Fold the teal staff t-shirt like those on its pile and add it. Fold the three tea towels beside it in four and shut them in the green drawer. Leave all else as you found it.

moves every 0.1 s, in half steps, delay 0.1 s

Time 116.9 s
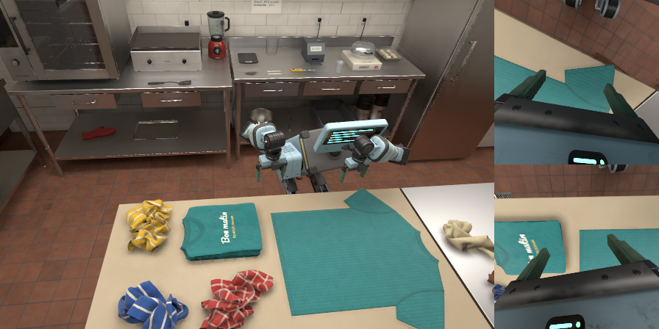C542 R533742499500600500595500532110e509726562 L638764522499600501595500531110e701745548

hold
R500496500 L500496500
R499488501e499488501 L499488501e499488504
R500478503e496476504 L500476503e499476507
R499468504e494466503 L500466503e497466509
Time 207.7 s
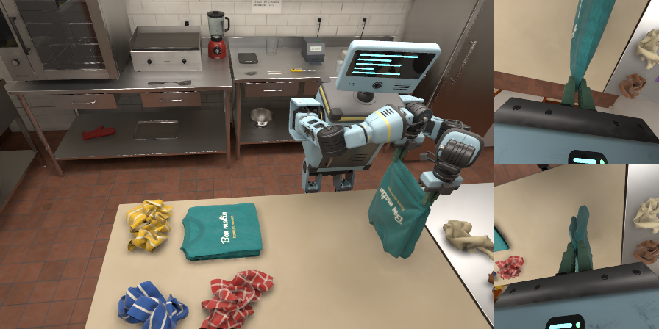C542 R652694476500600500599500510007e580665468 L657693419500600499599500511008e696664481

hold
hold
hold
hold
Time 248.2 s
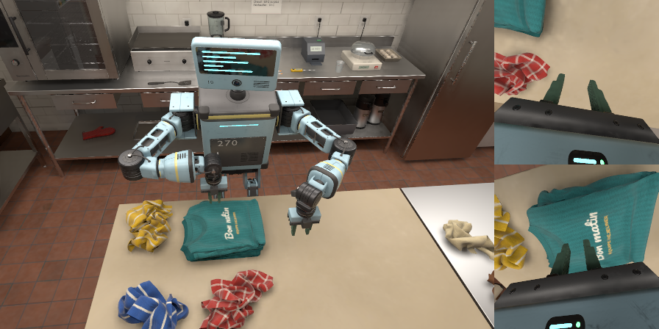C542 R469755469499600500599501511026e393699466 L558745422500600500599500511045e602693485

B527506501
B511502501
hold
hold
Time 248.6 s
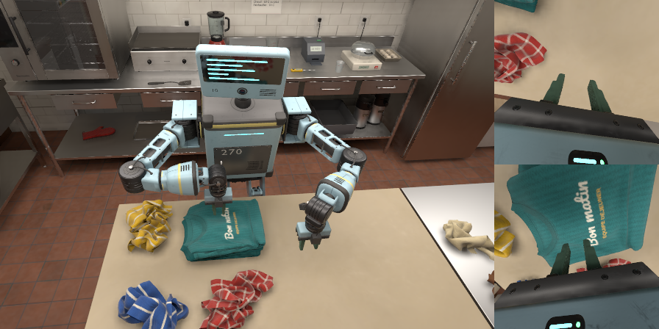C542 R474755456499600500599501512026e398699453 L563746408500600500599500512045e606693473

hold
hold
hold
hold
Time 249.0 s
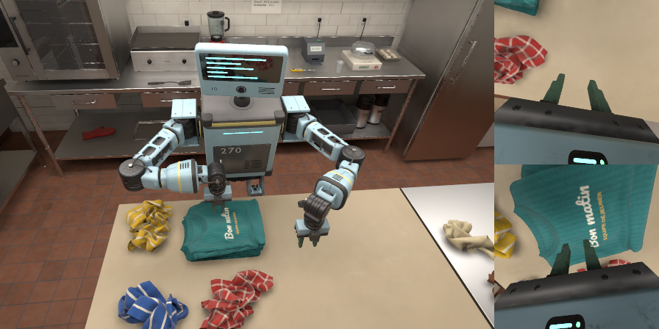C542 R473755458500600500599500512026e398699454 L562745411500600500599500512045e606693474

hold
hold
hold
R499500480 L491502495
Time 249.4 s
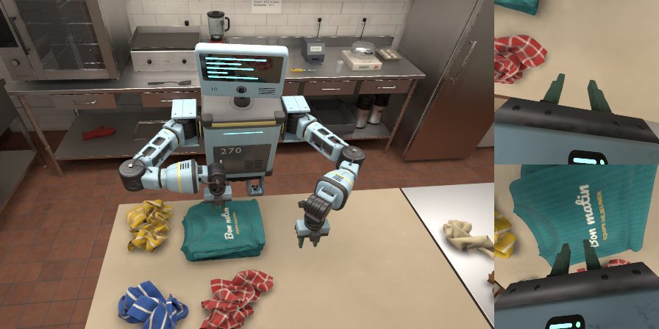C542 R473755458500600500599500512026e398699454 L562745410500600500599500512045e606693474

R498498462497500500503 L484504490497500500500
R497498442496500499500 L473506485496500499500
R498498426494500500500 L466508481496500499500
R497498419494500500500 L463510478494500500500
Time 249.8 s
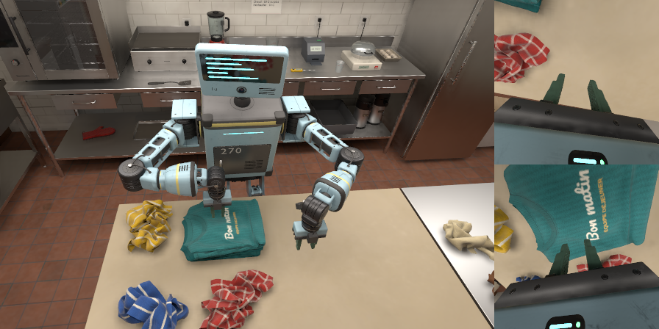C542 R473755450500600498599500512029e397698454 L559746408500600498599500512045e603693472

R498496418493500499503 L465510478494500500497
R498496418 L464508480493500499500
R497496419494502500500e511490494 L463508481493500499500
R497498419493502499500e514490494 L463510478494500500500
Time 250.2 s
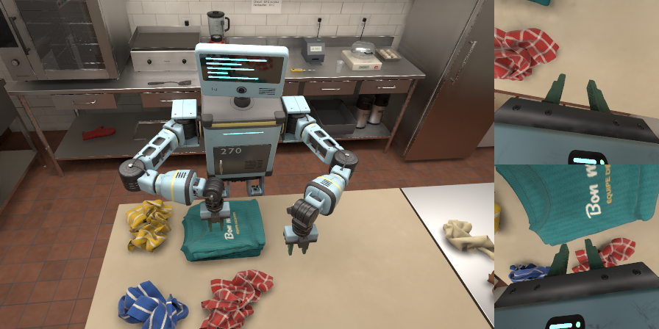C542 R472754432500600494599500512032e398698453 L551748404501600494599500512042e597694468

R497496419493500499504 L465508478494500500500
R497498419494500500500 L464508480494502500500
R498498421494500500500 L464510480494502500500
R499498419493500499500 L464508480493500499500
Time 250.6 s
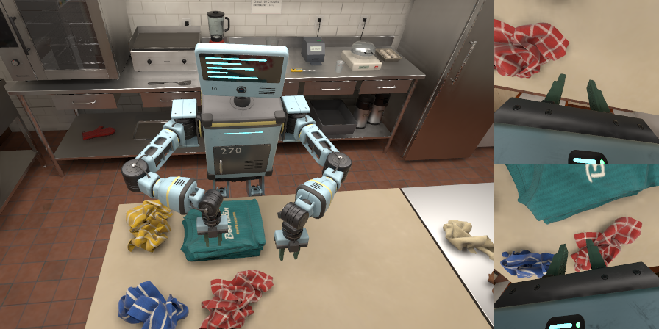C542 R471754414501600490599500511036e402697452 L542750399501599490599500511042e590695465

R498496418493500499504 L463508478
R497496419493500499500 L463508478494500500500
R497498422493500499500e534492488 L464508480493500499500
R498498438 L473506485
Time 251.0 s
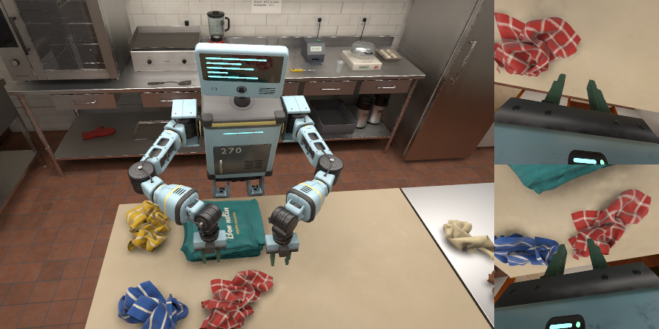C542 R470753396502599486599500511040e409697449 L534752394501599486599500511042e581696463

R499498455497500500500 L481504488497500500500
R499498477497502500500 L490500493
R500500494
hold
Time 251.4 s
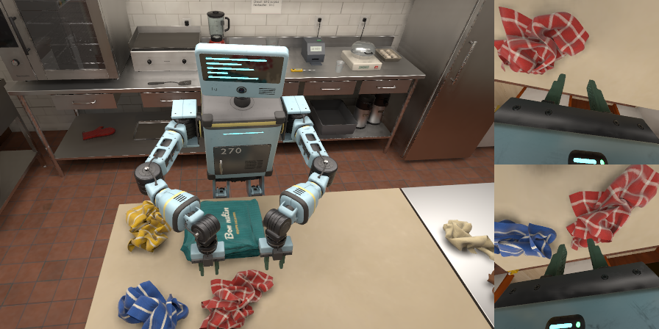C542 R470753385502599484599500511040e414696448 L530753392502599483599500511042e577696461

hold
R501500501500492500500 L501502501500496500497
R503500503501482501500 L503502506501490501500
R504502507503472503500 L503504508503482503500
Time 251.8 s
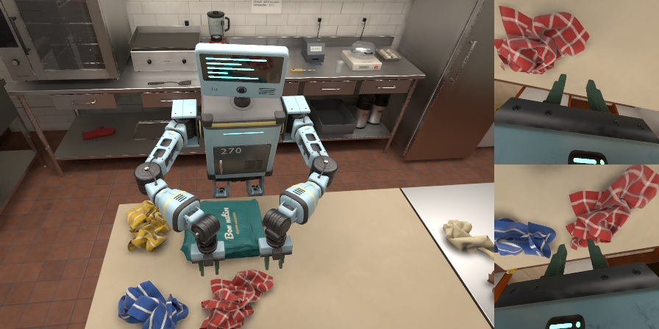C542 R470753386502599483599500515040e414696448 L530753392502599483599500513039e577696461

R507504510503466506500 L504504510503476503500
R506506511503464506500 L504508510504476501500
R504506510504462504500 L503510508506476503500
R503508508504462504500 L502514510504476504500
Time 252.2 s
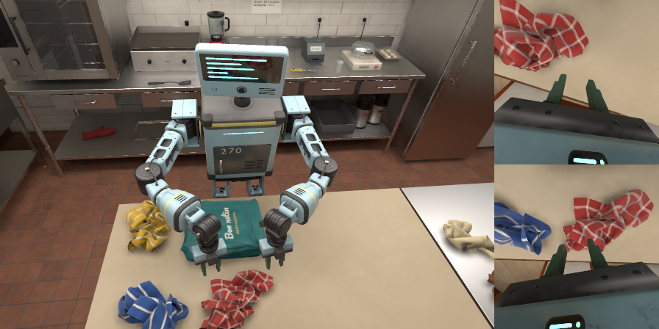C542 R471754388503599486592503540040e415697448 L531754394503599486595501530039e577697462

R504510510504464504497 L502514510503476503500
R504512510504464504500 L502516510504476501500
R503512508504464504500 L500518508506476503500
R503514508504464504500e504500498 L499520507504474504500
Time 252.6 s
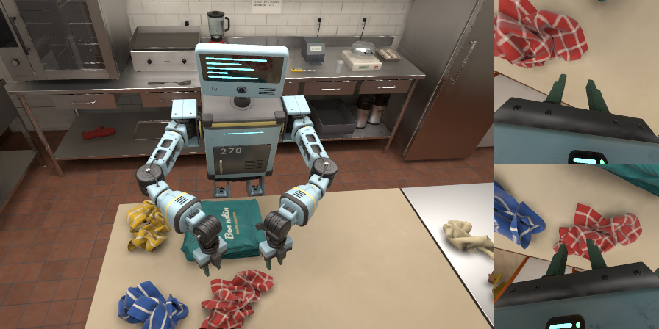C542 R472756390504599491577503564037e415698447 L531757396503599490588502548039e577699462

R503516508504462504500e504500498 L499522507504474504497
R502516510503462503500e503504500 L500524508504476501500
R502518510503464503500 L497524509504478501500
R500520508503464506500 L497528509504476504500
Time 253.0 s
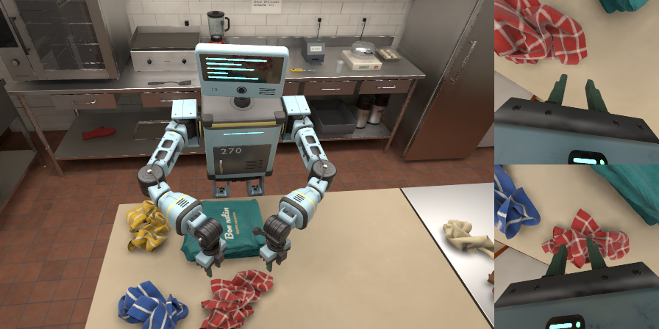C542 R473759392504600495555503584037e416699447 L531762398503600494577501564036e577702462

R499526510503464506500 L499532510504474504500
R500524508504462504500 L499530507503476503500
R500524508504462504497 L499530507503476503500
R500530508503464503500 L497534509504476501500
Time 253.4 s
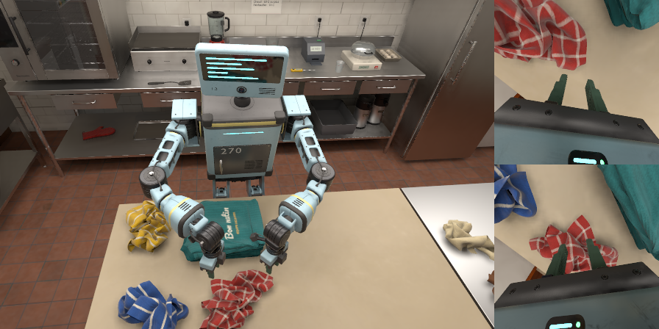C542 R473764394501600498529501596037e417701447 L530769400501600498564501577036e576705462

R500538508503464503500 L497536506503474503497
R500556508501464501500 L494548506501474501500
R500570508500466500500 L496556504500476500500
R499566507500472500500e506526503 L494550503500480500500
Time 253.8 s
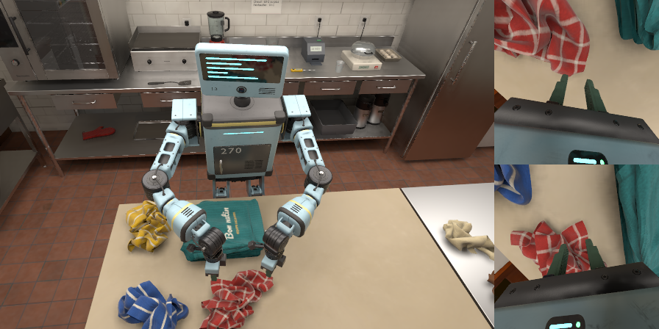C542 R473775396500600500501500600034e419706448 L530779402500600500547500588033e575710463

R499548504499480501500 L496534502500486500500
R499524501 L499518501
R500508503500498500500 L500506500500498500500
L500500500
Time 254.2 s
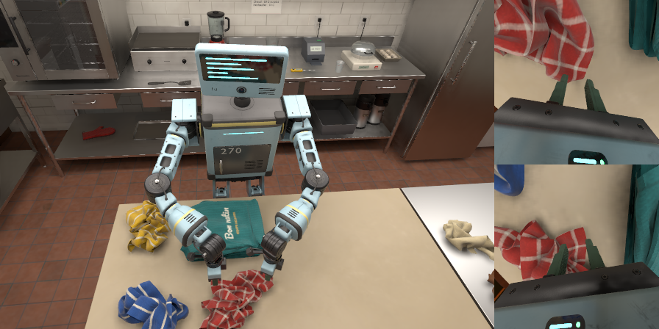C542 R472784396500600499489501599034e420710448 L529785402500600500539500592033e572714463

R500500500
hold
R501504499 L500504500
R501508499 L499506499
R499510499 L499508499
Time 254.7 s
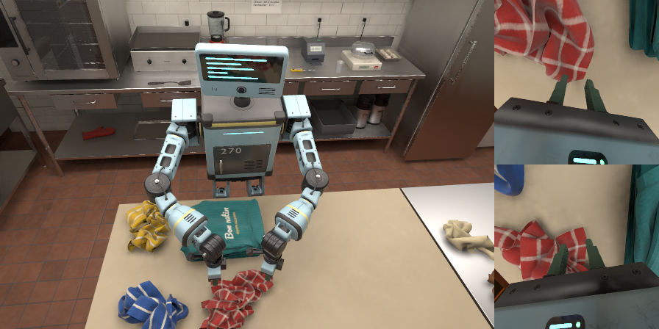C542 R473784396500600499489501599034e420710448 L529786402500600500539500592033e572714464

R499510499 L499510499
R499512499 L500510500
R500512497 L500510500
R500510497 L500510500
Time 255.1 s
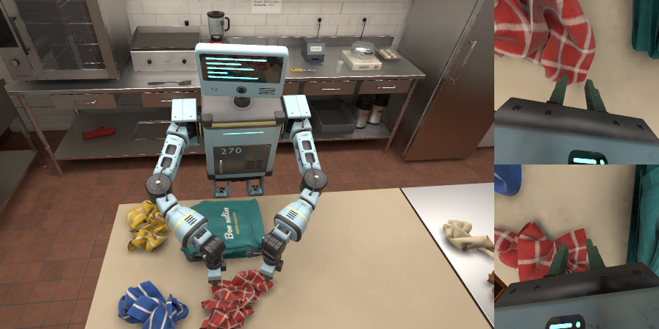C542 R472787396500600500489500599034e420712448 L529788402500600500539500592033e571715464

R500510500 L497510500
R499512499 L499510499
R499512499 L499510499499500501500
R500510500 L499510499
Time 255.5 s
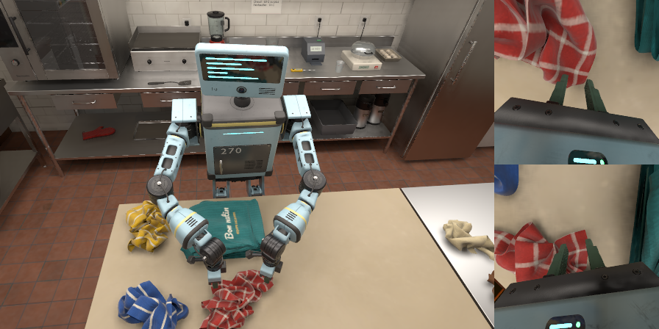C542 R472789396500600499489501599034e421713449 L528790402500600500539500592033e570717464

R501510499 L500508500
R500510497 L500508500
R499512499501500499500 L499510499
R500512500 L499510499
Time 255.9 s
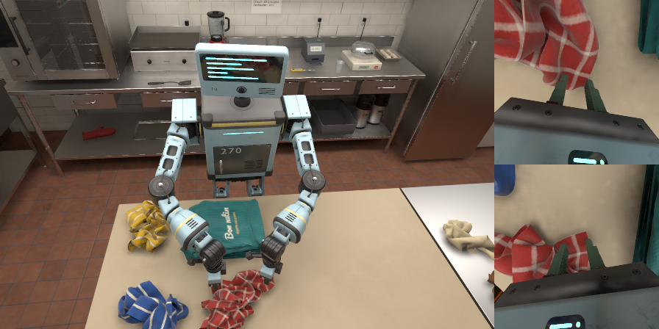C542 R472791395500600500489500599034e422715449 L528792402500600500539501592033e570718464

R500512500 L499510499
R500510497 L497510500
R500510497 L497510500
R500510500500500500497 L499510499
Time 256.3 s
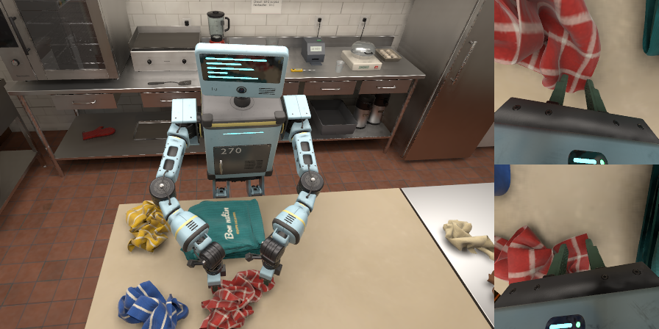C542 R472794395500600500489500599034e423716449 L528794401500600500539501592033e568719464

R499510499 L501508499
R499510499 L500508500
R500500500 L500500500
hold
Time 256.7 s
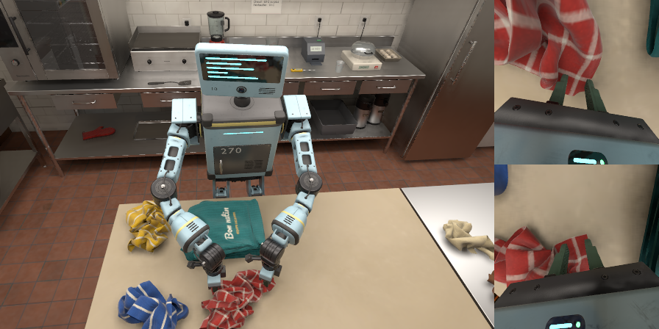C542 R472795395501600500489500599031e424717449 L528796401500600499539501592033e567720464

hold
R500500500500500500503
L500498500
hold
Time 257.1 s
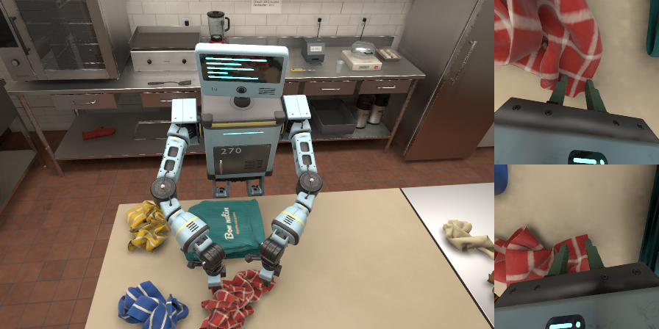C542 R472795395500600500489500599034e424717449 L528796401500600500539500592033e567719464

R500500500500500500497
hold
R499502501
R500504500 L500504500
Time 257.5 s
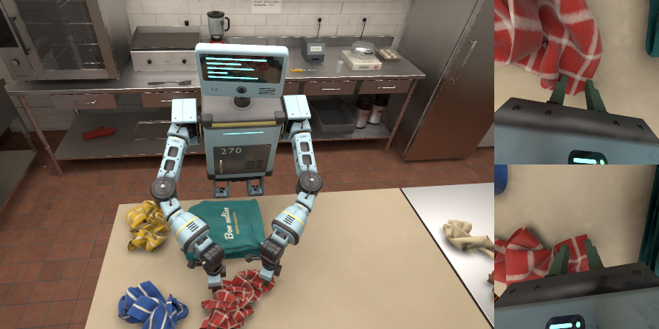C542 R472795395500600500489500599031e424717449 L528796401500600499539501592033e567719464

R500504500 L500506500
R500506500 L500508500
R500506500500500500503 L500508500
hold
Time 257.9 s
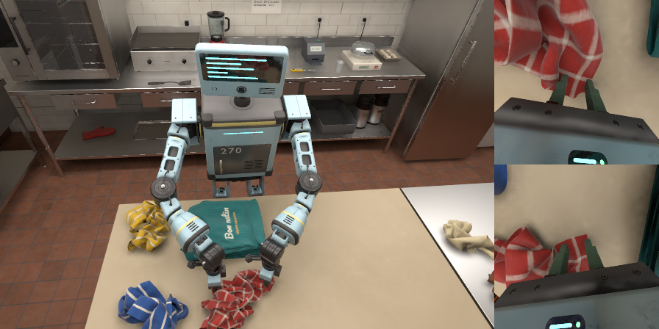C542 R472795395501600500489500599031e424717449 L528796401500600499539501592033e567720464

R499508499500500500494 L499508499500500500495
hold
R500508497499500501490 L498508496500500500494
R500506494
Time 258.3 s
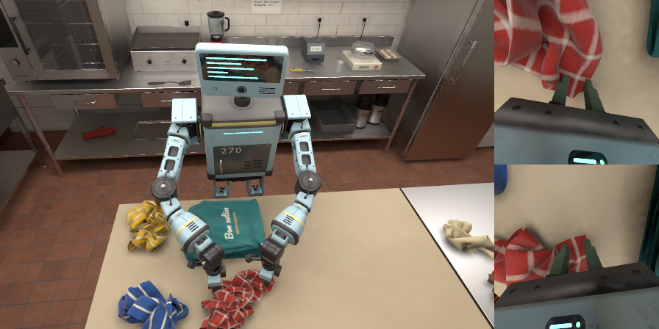C542 R472795395501600500489500599028e424717449 L528796401500600500539500592028e566720464

R501506493501500501497 L497506494500500500497
R501506493 L498506493
R500506494 L498506493
hold
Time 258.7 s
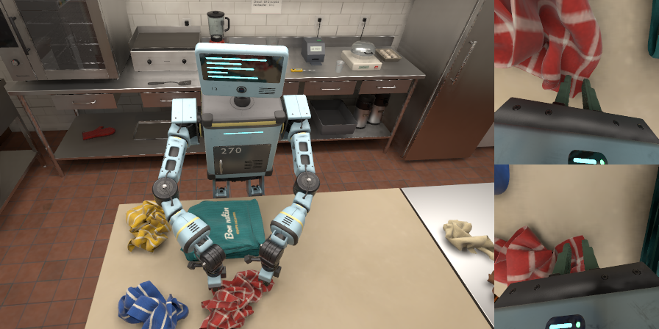C542 R472795394500600501489499599021e426717449 L527796400500600500539500592021e564720464

R500506497499500499495 L500506497499498501495
R498506496 L498506496
R498506496500500500495 L498506496500500500495
R500506494 L498506496
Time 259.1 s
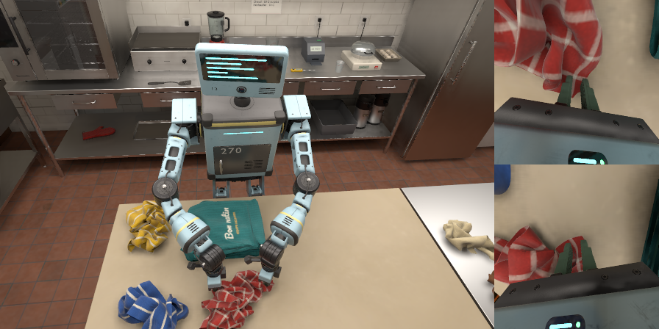C542 R472795394501600500489500599017e425717449 L527796400499600500538500592017e564720464

L498506496
R500508497
R500502500 L500502500
hold
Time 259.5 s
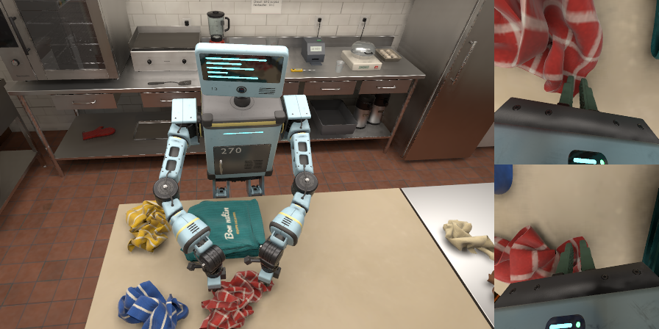C542 R472795393501600500489500599014e426717449 L527796399500600500539500592012e563719464

L501502499500500500503
R499502499
hold
L500502500500500500497
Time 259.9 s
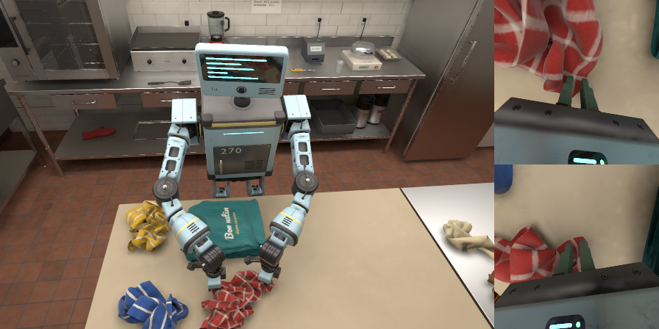C542 R472795393501600500489500599014e426717449 L527796399500600500539500592015e563719464

hold
hold
R500504500 L500504500
R500506500 L500506500
hold
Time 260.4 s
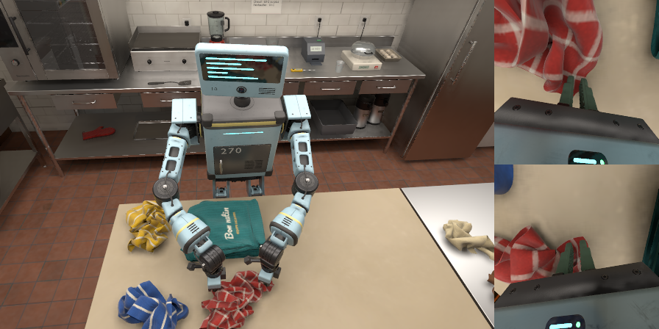C542 R472795393501600500489500599014e426717449 L527796399500600500539500592012e563719464

R500508500 L500508500
hold
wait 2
R500508500500500500493 L500508500500500500494
R500508497500500500493 L500508497500500500494
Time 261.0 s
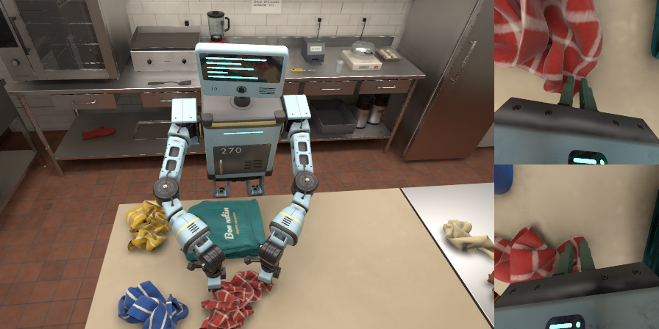C542 R472795393501600500489500599014e426717449 L527796399500600500539500592012e563719464

R501506496500500500495 L500508494
R500506494500500500495 L500506494500500500495
R501506493 L498506493
hold
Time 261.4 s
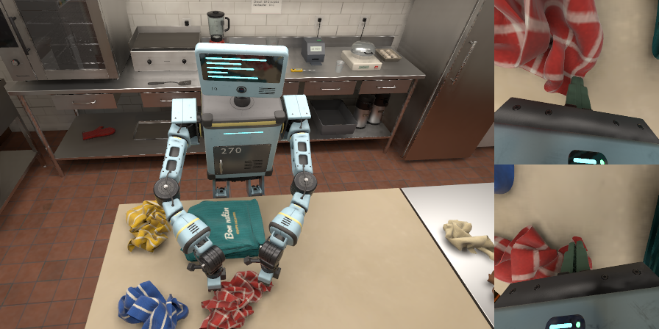C542 R472795392501600500489500599002e427717449 L527796399500600500539500592000e562719464

hold
hold
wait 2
L501496499
L500488500500500500519
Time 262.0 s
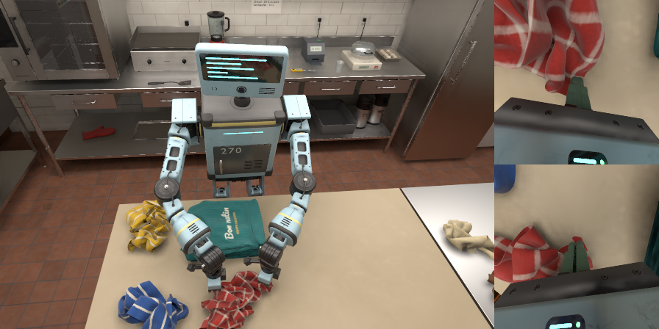C542 R472795392501600500489500599002e427717449 L527796399500600500539500592000e561719464

L499478499
L500470500500500500530
L501472501
L501482501
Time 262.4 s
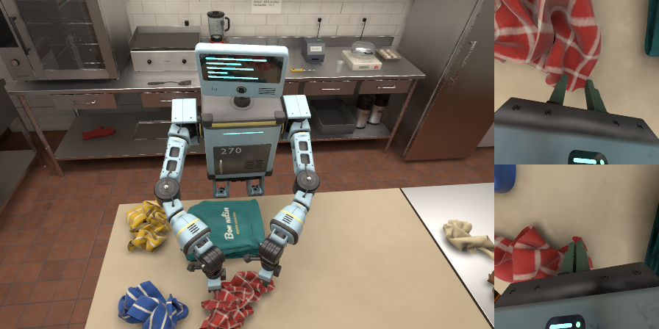C542 R472795392501600500489500599002e427717449 L527791399500600500539500592037e564717463

L500492500
hold
hold
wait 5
L500502497
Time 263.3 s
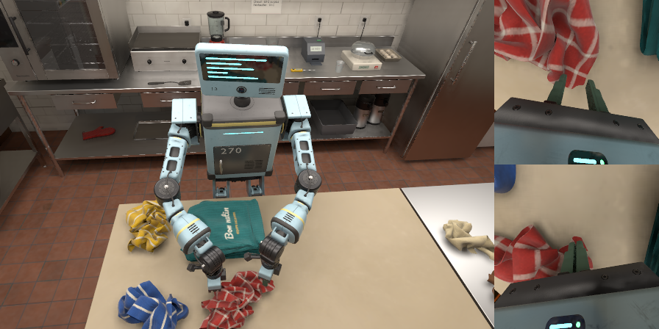C542 R472795392501600500489500599002e427717449 L527789399500600500539500592038e565716463

hold
L500502500
hold
hold
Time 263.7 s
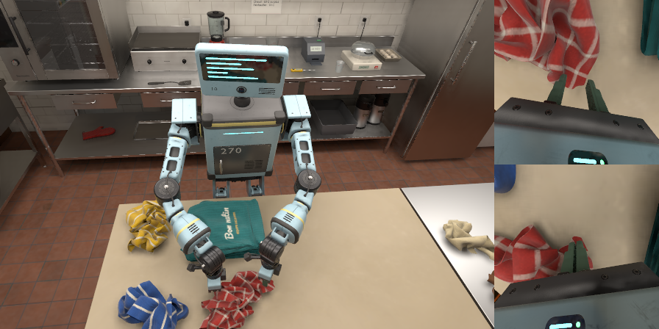C542 R472795392501600500489500599002e427717449 L527789399500600500539500592038e565716463

L501502499
L500506497
L500510497
L500512497
L500512497501500499500
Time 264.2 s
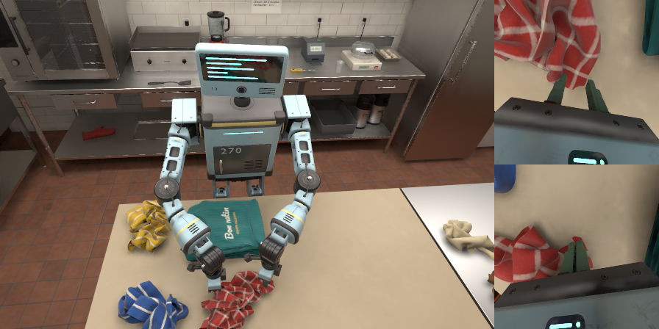C542 R472795392501600500489500599002e427717449 L527790398500600500539500592038e564716463

L500512497
L500512497
L501512499
L500512497
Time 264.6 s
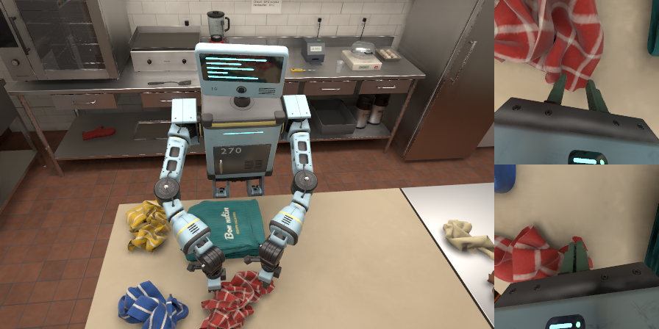C542 R472795392501600500489500599002e427717449 L527792398500600500539499592038e562717463

L500512497
L500512497
L503512497
L500512497
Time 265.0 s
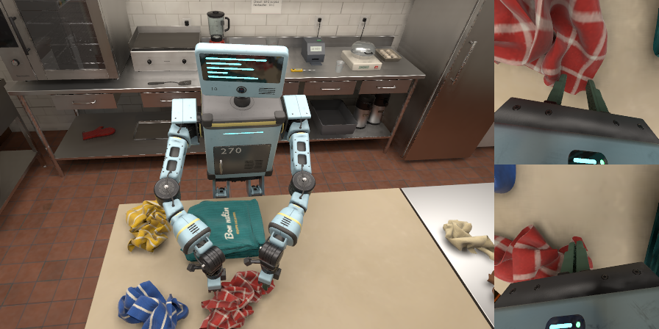C542 R472795392501600500489500599002e427717449 L527795397500600500539499592038e559719464

L500510497
R500500500 L500500500
hold
hold
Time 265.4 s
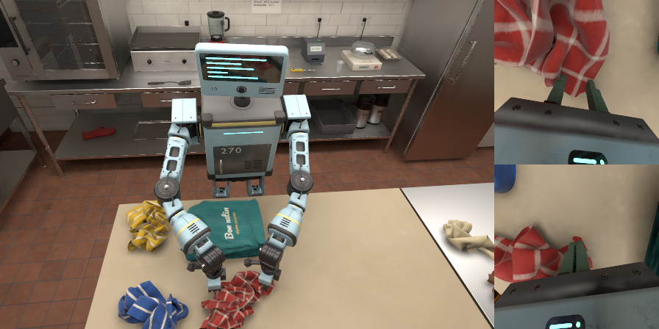C542 R472795392501600500489500599002e427717449 L527796397500600500539499592037e558719464

hold
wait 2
L500502500
R500502500 L500504500
L497508500
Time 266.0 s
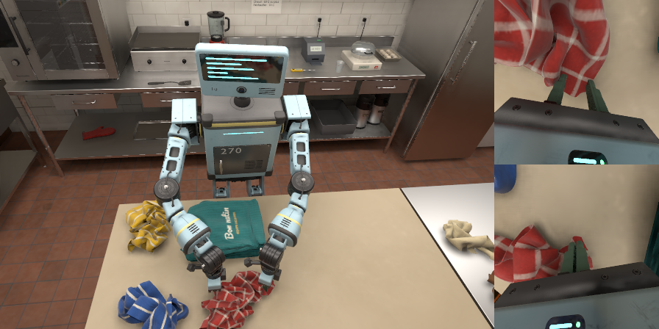C542 R472795392501600500489500599002e427717449 L527796397500600500539499592038e559719464

L500510500
L500510500
hold
L500508500
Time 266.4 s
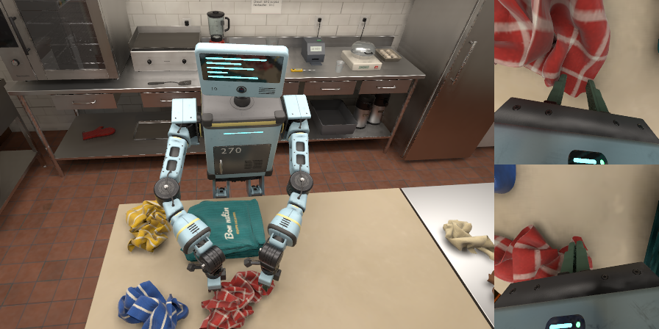C542 R472795392501600500489500599002e427717449 L527796397501600500539499592038e558719464

hold
L500508500500500500495
hold
L499506499500500500495
hold
L500508497500500500496
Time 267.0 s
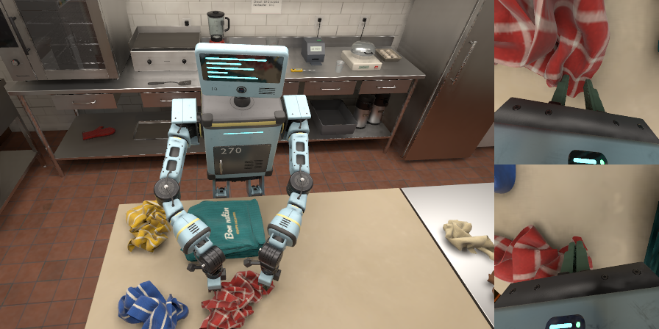C542 R472795392501600500489500599002e427717449 L527796397501600500539499592028e557719464

L498508496
L498506496500500500496
hold
L500508497501500501496
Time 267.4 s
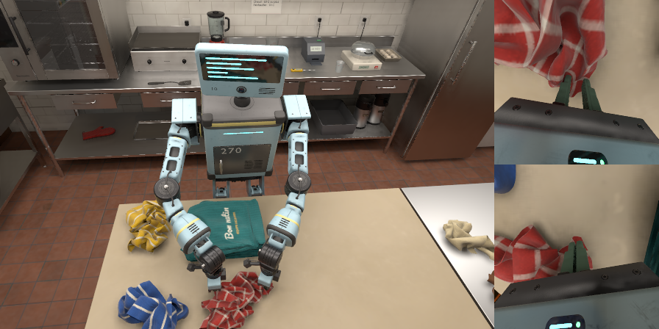C542 R472795392501600500489500599002e427717449 L527796396501600500539499592021e555719464

L500508497
L499508499500500500495
L497508497
hold
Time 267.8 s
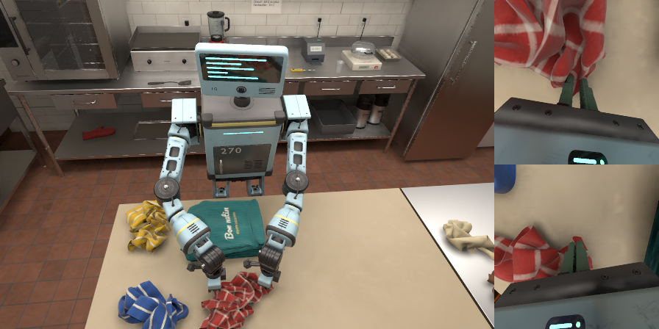C542 R472795392501600500489500599002e427717449 L527796396500600501539499592013e553719464

L499508499
L499506499500500500494
L498506496500500500494
L498508493500500500495
